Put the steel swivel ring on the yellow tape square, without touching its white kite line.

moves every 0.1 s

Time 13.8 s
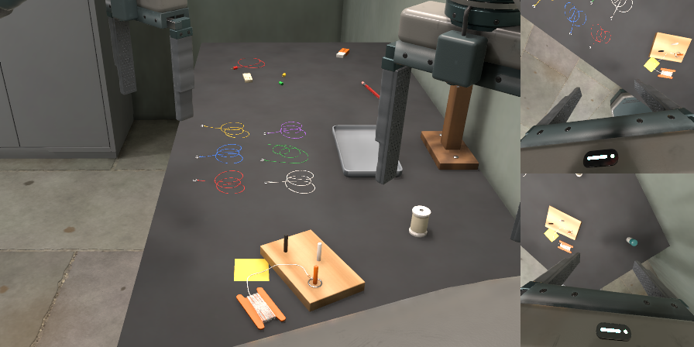C530 R544572363500600500571500430128e541533283 L461581446500600500571500430128e383548440

R499499499 L499499499500500500497
L502500497500502500500e504498499
L507501493500506500492e505492499
L514502487500512500500e510485498
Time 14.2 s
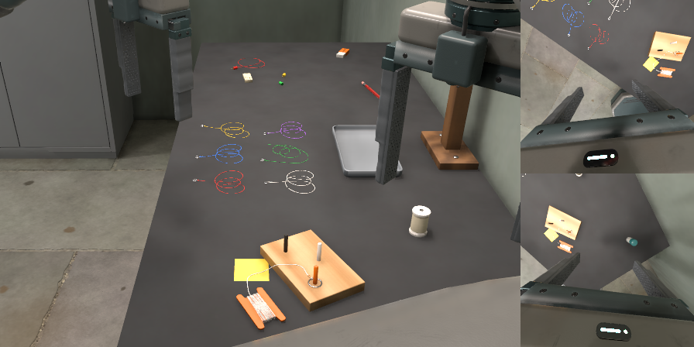C530 R544572363500600500571500430128e541533283 L462582445500600500569500428117e383547440

L521504481500518500493e513479497
Re499500504 L527505476500522500500e517474495
L529507473500525500493e521473494
L530507473500526499500
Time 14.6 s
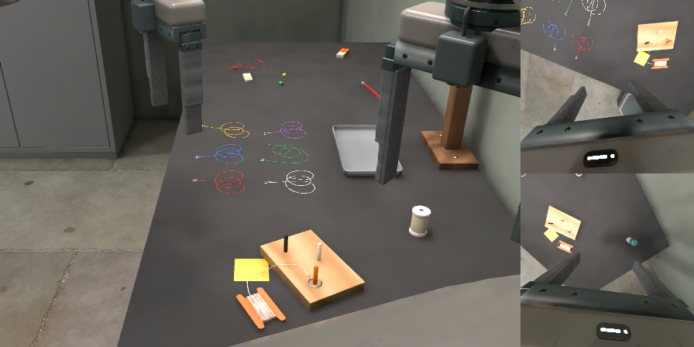C530 R544572363500600500571500430128e541533283 L470584438499600500550500414103e388540439

L530507474500526499493
Re499501501 L531508474500526499500e527482489
L530509474500526500492
L531509473500526500500
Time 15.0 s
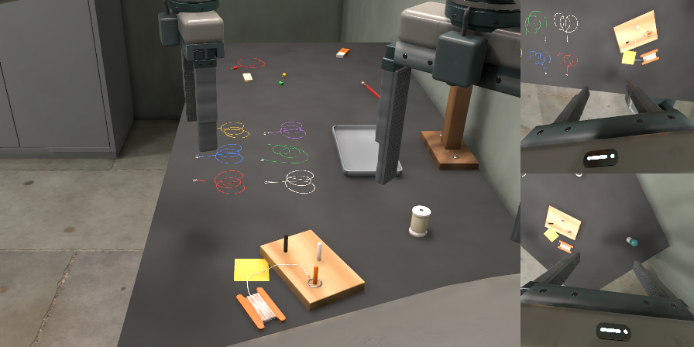C530 R544572363500600500571500430128e541533283 L480587430499600500524500403088e395535436

L530509473500525499493
L530509473500525499500
L530510474500525499493
L530511474500526500500
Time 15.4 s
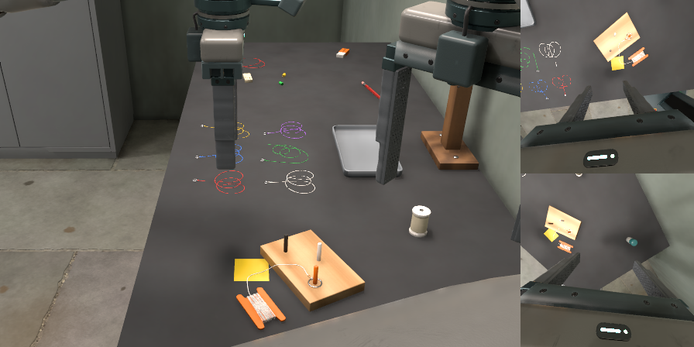C530 R544572363500600500571500430128e541533283 L490590422500600500497500400074e405535431

L530512474500526500493
L529513474500526499500
L529514475500526499493
L528515475500526499500e530506479
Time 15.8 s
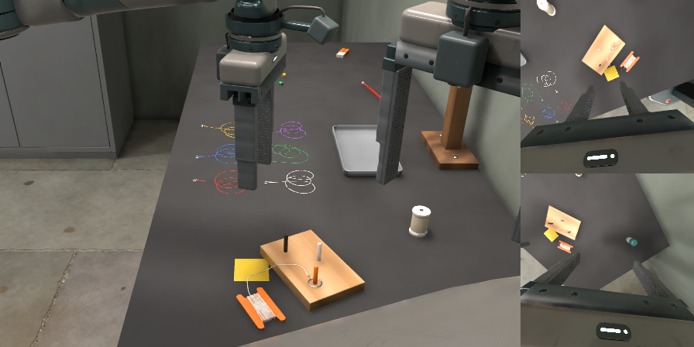C530 R544572363500600500571500430128e541533283 L499594414500600500469500405060e414537425

L528515475500526499492e531505477
L528516475501526499500
L528517476501525499493
L526520477501525500500
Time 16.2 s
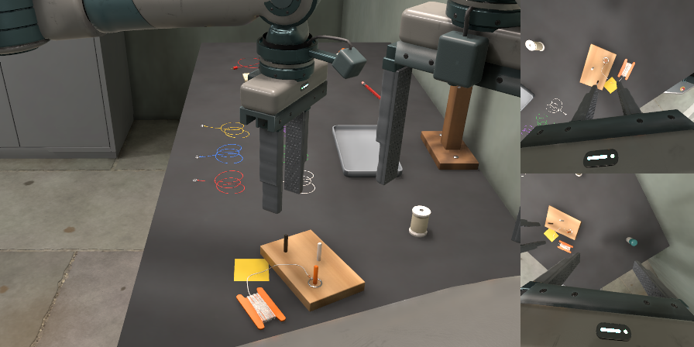C530 R545572363500600500571500430128e541533283 L508600407500600500444500417045e423539418

L525522478500525500493
L523525479500526499500
L521527481500526499494
L518529484500525499500
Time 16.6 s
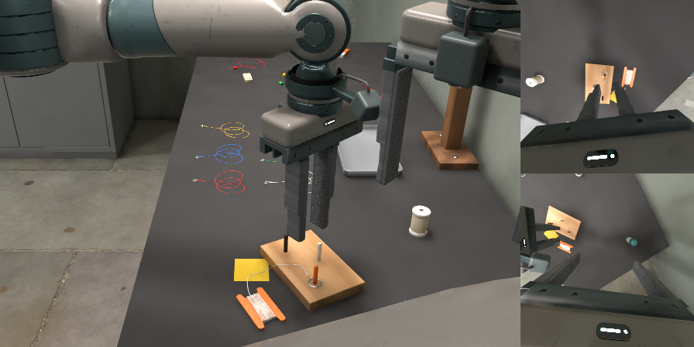C530 R545572363500600500571500430128e541533283 L516608400500600500423500436032e430543411

L514530487500523499500
L509527491500520499500
L504521495500515499500
L501514498500510500500
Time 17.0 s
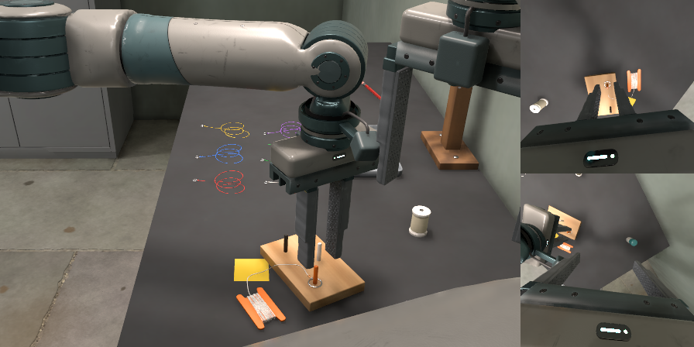C530 R545572363500600500571500430128e541532283 L519616398500600500412500453032e434547406

L499507499500505500497
L499502500500502500497
hold
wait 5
L497498499
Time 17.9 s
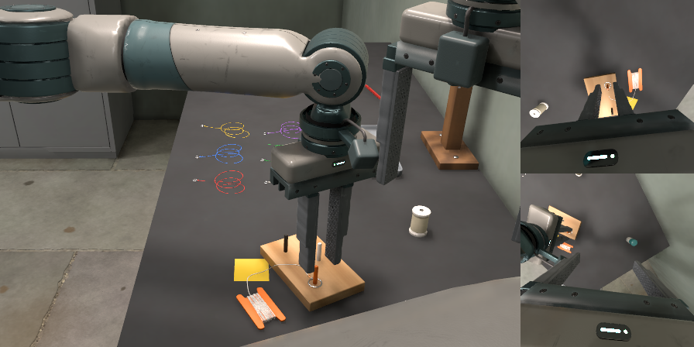C530 R545572363500600500571500430128e541533283 L519618398500600500410500455029e434549406

hold
hold
L498498500
L498498500
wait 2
L498500500500501499500
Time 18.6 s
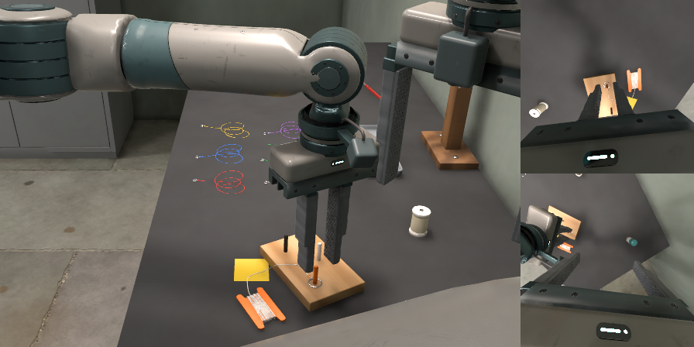C530 R545572363500600500571500430128e541533283 L519617398500600500411500455029e434548406

L498502501
L498505502501502499500
L499506502501503500500
L499507501
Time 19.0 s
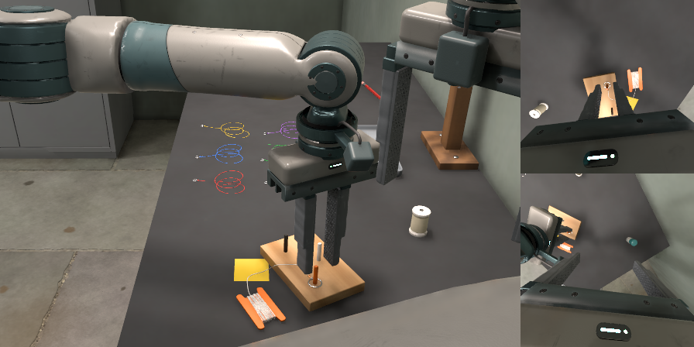C530 R544572363500600500571500430128e541533283 L519619398500600500410500457029e433549407

L499507500500502500500
L498507500
L498507500
L498506500e503502497
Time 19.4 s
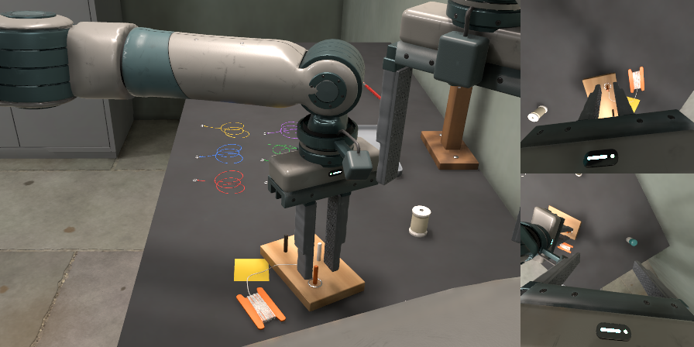C530 R545572363500600500571500430128e541533283 L519621398500600500409500459029e434551406

L498506500
L499506500
L499506500
L499507500
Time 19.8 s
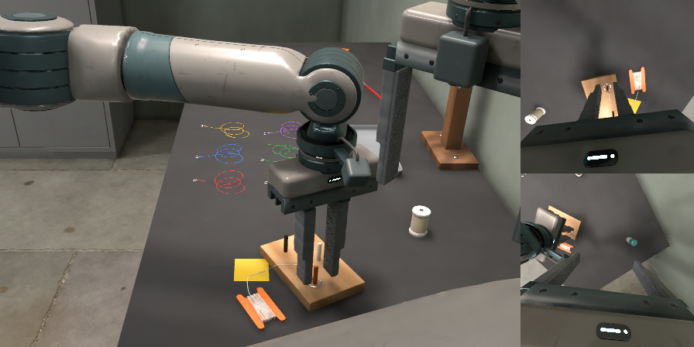C530 R545572363500600500571500430128e541533283 L519623398500600500409500459029e434551406

L498507500
L498506500
L498505500
L498505500
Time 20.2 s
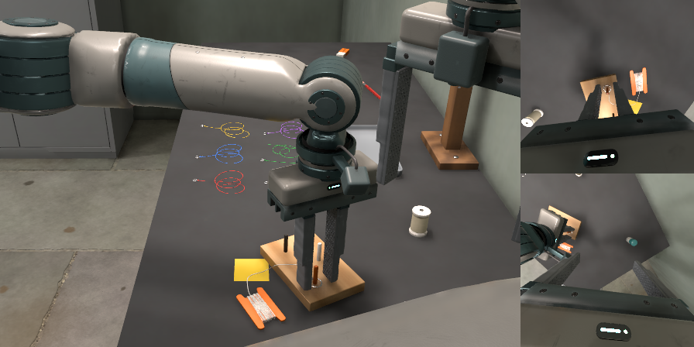C530 R545572363500600500571500430128e541533283 L519626398500600500409500459029e434552406

L499505500
L499505500
L499504500
L498504499
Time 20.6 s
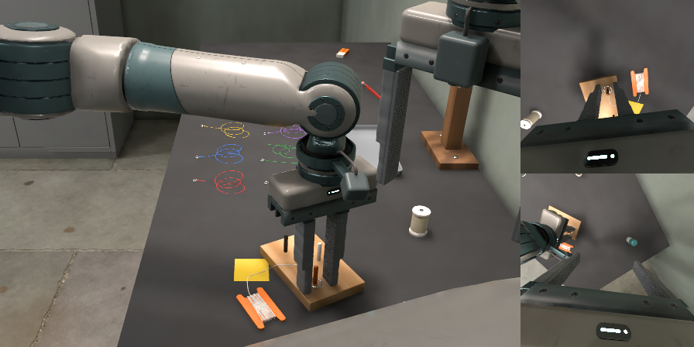C530 R545572363500600500571500430128e541533283 L519627398500600500409500459029e434554406

L498504499
L498499500
hold
hold
hold
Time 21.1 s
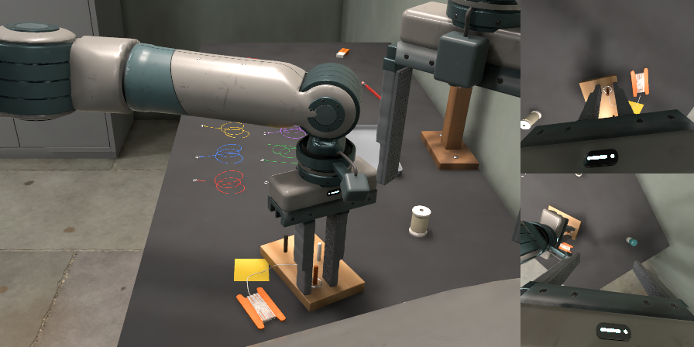C530 R545572363500600500571500430128e541533283 L519628398500600500409500459029e434554406

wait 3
L499499499
L499499499500500500497
hold
L498499500500500500497
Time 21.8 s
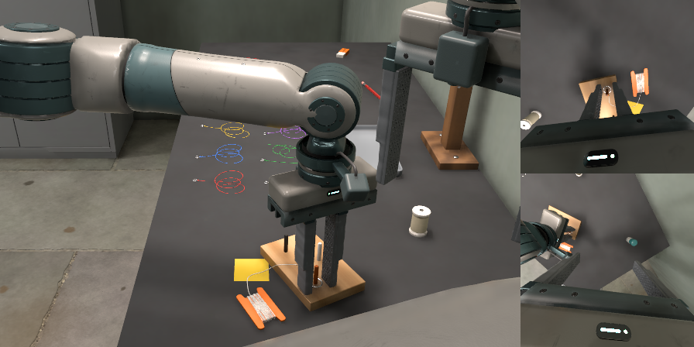C530 R544572363500600500571500430128e541533283 L519628398500600500409500459026e434554406

L498499500
L498499500500500500497
hold
L499499500500500500497
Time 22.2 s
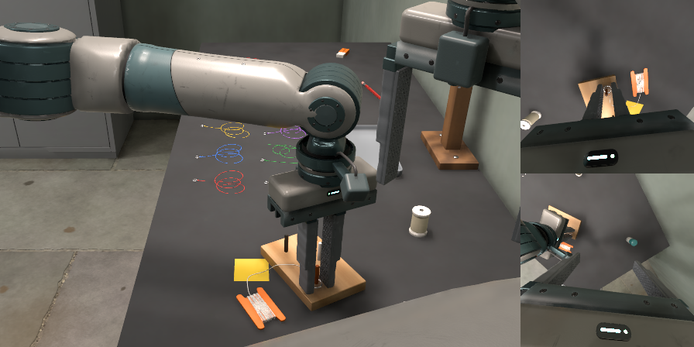C530 R545572363500600500571500430128e541533283 L519628398500600500409500459020e434554406

hold
hold
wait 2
L498496499500500499496
L498492499
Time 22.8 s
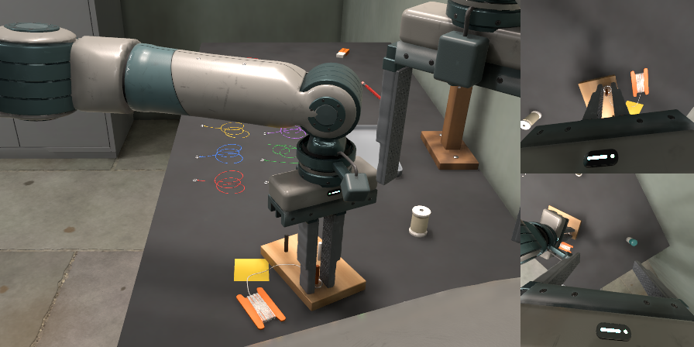C530 R545572363500600500571500430128e541533283 L519627398500600500409500459019e434554405

L498485500500496499500
L498479500500492500500
L499474500500486500500
L498471500500481500500
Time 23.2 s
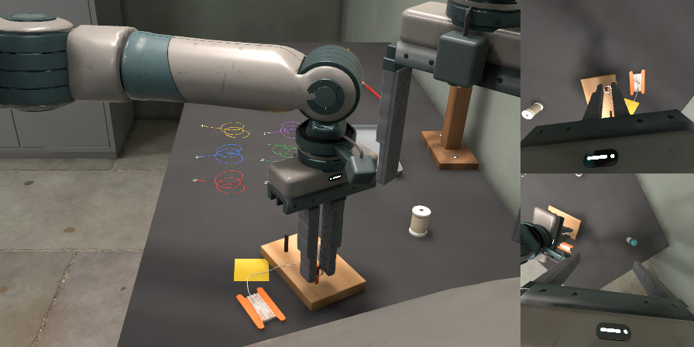C530 R544572363500600500571500430128e541533283 L519621398501600500413501450019e433551407

L493468502499477500500
L485466504499475500500
L472466508499475500500
L460468510500475500500e468487533
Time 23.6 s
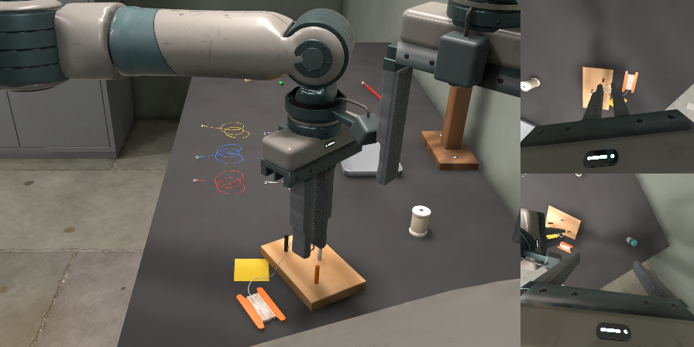C530 R545572363500600500571500430128e541533283 L514611400501600500429501430019e430547411

L450474514500475500500e461491538
L444481516499475501500e455493539
L441487517499475501500
L441492518499474501500
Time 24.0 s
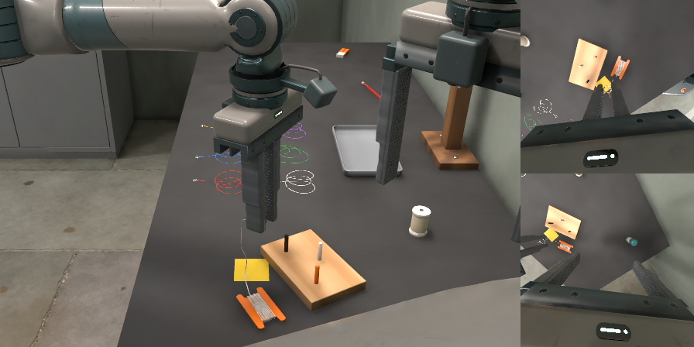C530 R544572363500600500571500430128e541533283 L498605405501600501451501413019e417544423

L442497513499474501500
L445503507499474501500
L453510499499475501500
L464518494499475501500
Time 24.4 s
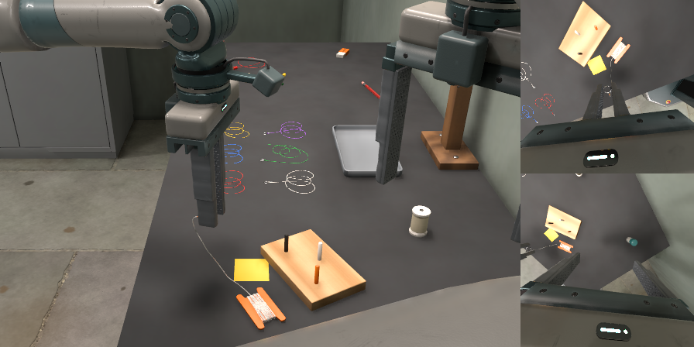C530 R544572363500600500571500430128e541533283 L482607407501600501476501403019e402546432

L480525493499475501500
L495530495499475501500
L508531499500475500500
L515531503500475500500
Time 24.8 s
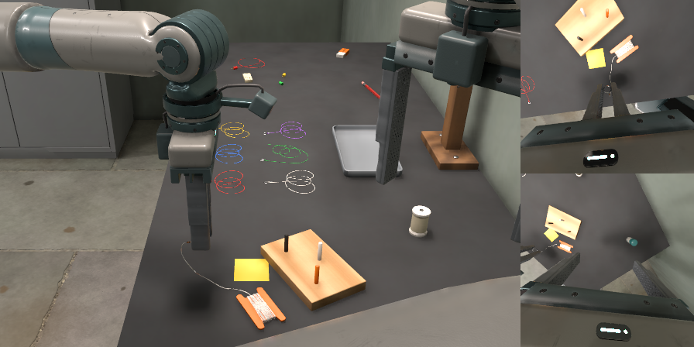C530 R544572363500600500571500430128e541533283 L481616406500600500503500400019e399552433

L520527506500475500500
L523525509500475499500
L526521511500476499500
L527519511501478499500e523508485
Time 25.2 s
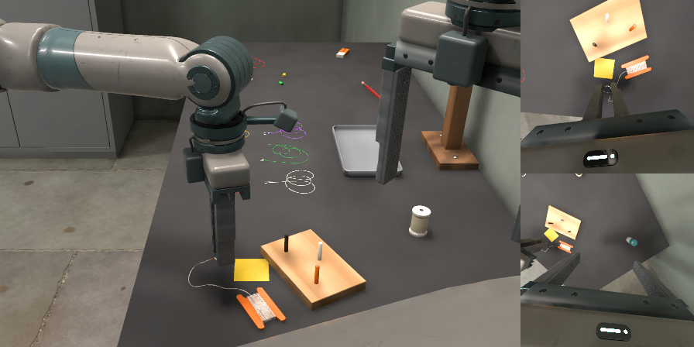C530 R544572363500600500571500430128e541533283 L488624409500600499530499404019e404557429

L526516510501483499500
L523514507501488499500
L518511505501493499500
L514508503
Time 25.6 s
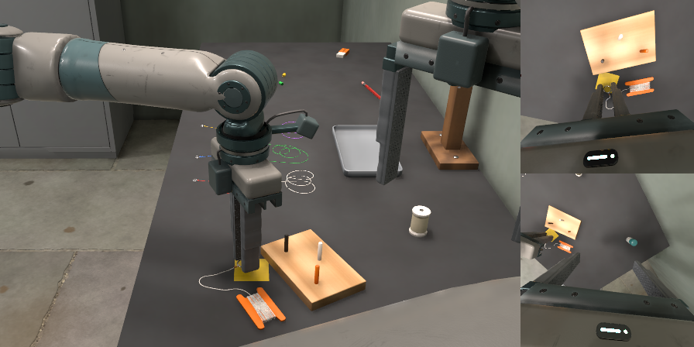C530 R545572363500600500571500430128e541533283 L495628411500600500542500409019e410559425

hold
L504502500500499500500
hold
hold
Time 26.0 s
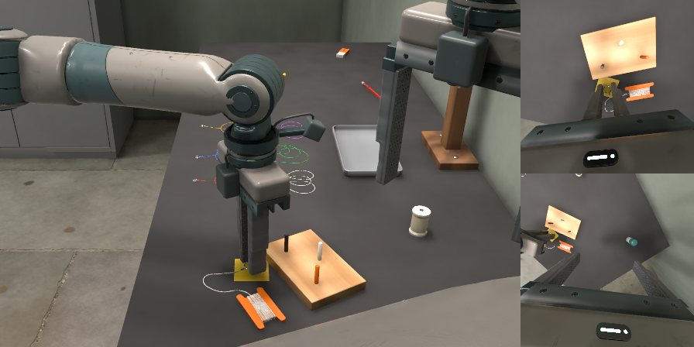C530 R544572363500600500571500430128e541533283 L497629411500600500543500410019e412559424

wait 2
L499500500
L499501500
L499503500
L499504500
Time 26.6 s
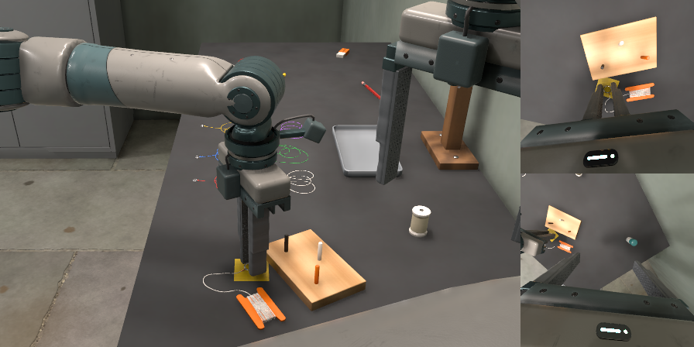C530 R544572363500600500571500430128e541533283 L497630411500600500543500410019e413559424

L499505500
L499505500
L498504499
L498504499
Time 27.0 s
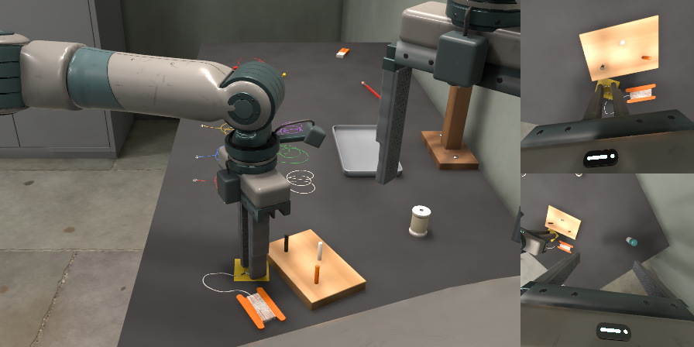C530 R544572363500600500571500430128e541533283 L497632411500600500543500410019e413560423

L498505500
L499499500
hold
hold
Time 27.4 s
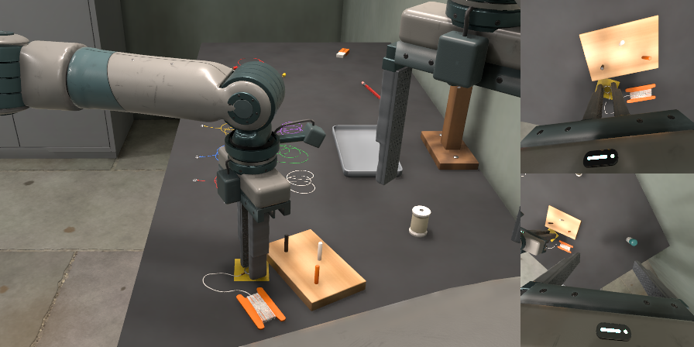C530 R544572363500600500571500430128e541533283 L497632411500600500543500410019e413561423

hold
hold
hold
L498499500500500499511
hold
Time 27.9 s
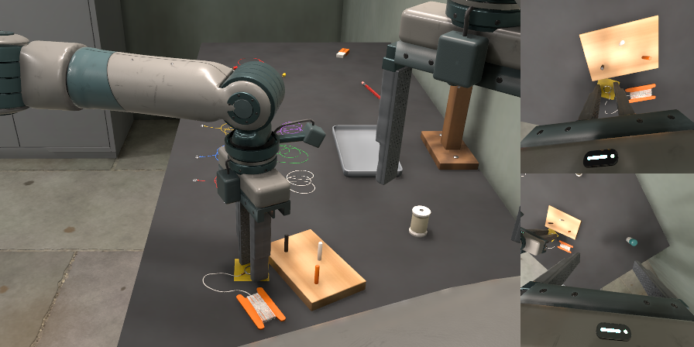C530 R544572363500600500571500430128e541533283 L497632411500600500543500410030e413561423

hold
L499499499500500500500
L499496499
L499490499
L499479500500500500504
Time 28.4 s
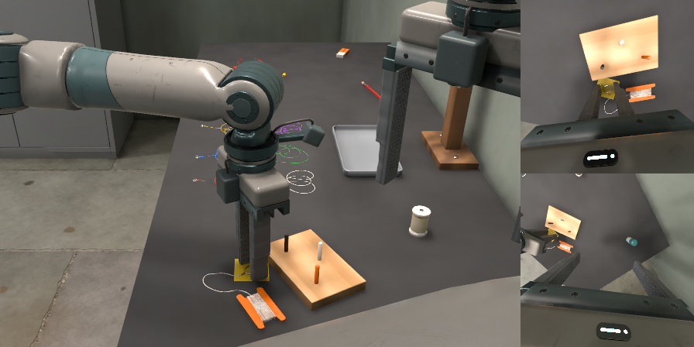C530 R544572363500600500571500430128e541533283 L497631411501600500543500410030e412560424

L499467500
L498458500500500500518
L498452499
L498453500500500500508
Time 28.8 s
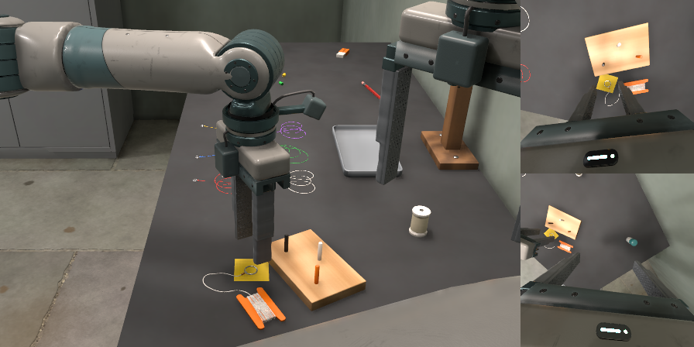C530 R544572363500600500571500430128e541533283 L497620411501600500543500410052e412555425

L499460499
L499472499
L499484499
hold
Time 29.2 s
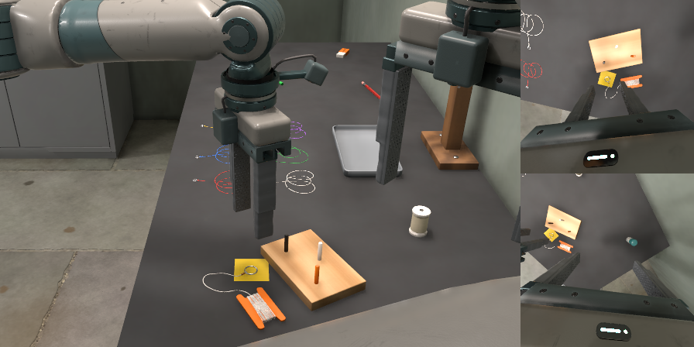C530 R544572363500600500571500430128e541533283 L497610411501600500543500410060e413550425

hold
hold
hold
hold
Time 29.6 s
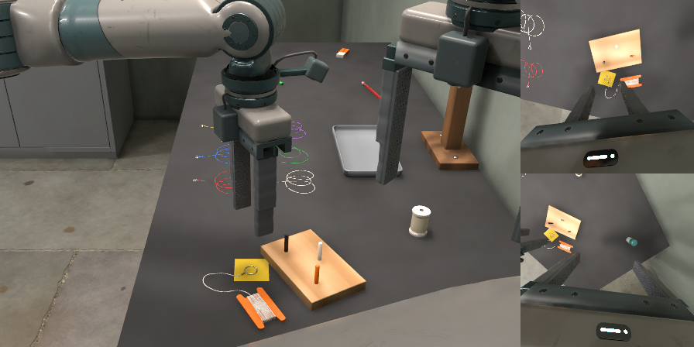C530 R544572363500600500571500430128e541533283 L497609411501600500543500410060e413549425

hold
hold
hold
hold
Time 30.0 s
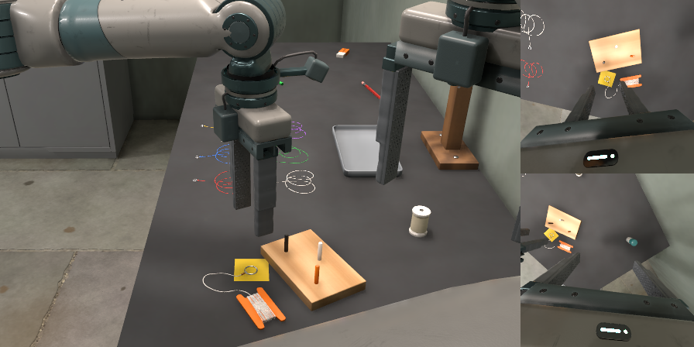C530 R544572363500600500571500430128e541533283 L497609411500600500543500410060e413549425

done
